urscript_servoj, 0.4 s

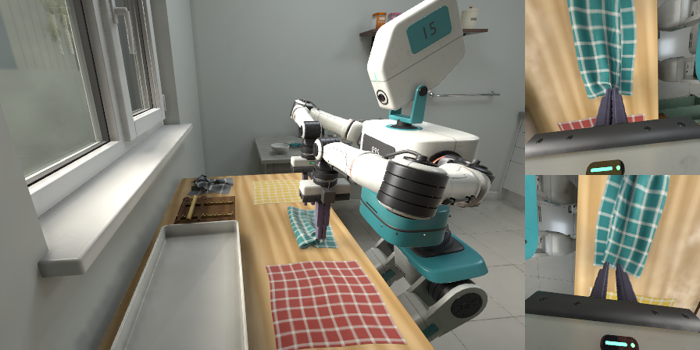R joints 111 37 -98 127 -74 82 -3, 322 -106 42, 0 4 -100, 100 1 0, 16. L joints 107 38 -96 125 -76 84 -3, 339 108 39, 0 -4 -100, -100 -1 0, 2. Torso joints 213. Base. Camera 561 803 485, -7 -94 -34, -100 8 -1
servoj([1.9327, 0.6544, -1.7098, 2.2224, -1.2883, 1.4287, -0.0519]) # right
rq_move(223) # right
servoj([1.8714, 0.6590, -1.6717, 2.1755, -1.3276, 1.4687, -0.0596]) # left
rq_move(252) # left
set_torso([0.213])
set_base([0.000, 0.000, 0.0000])

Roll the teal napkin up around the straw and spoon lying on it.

servoj([1.9462, 0.6754, -1.6737, 2.2011, -1.2483, 1.4376, -0.0846]) # right
rq_move(203) # right
servoj([1.8985, 0.6531, -1.6390, 2.1119, -1.2787, 1.5136, -0.1098]) # left
rq_move(249) # left
set_base([0.000, 0.000, 0.0002])
